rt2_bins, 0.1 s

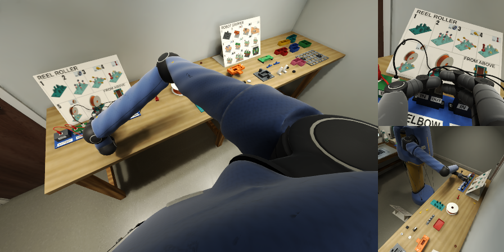R 834 153 925, 99 4 -10, 5 -98 20, 0, tips 0 -12 158, 15 6 159, -15 12 161. Base. Camera 117 -38 1556, 50 -29 -82, -50 -87 0

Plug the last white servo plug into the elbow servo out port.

0 128 128 128 130 128 123 255 128 129 128 128 128 128 128 126 127 128 128 128
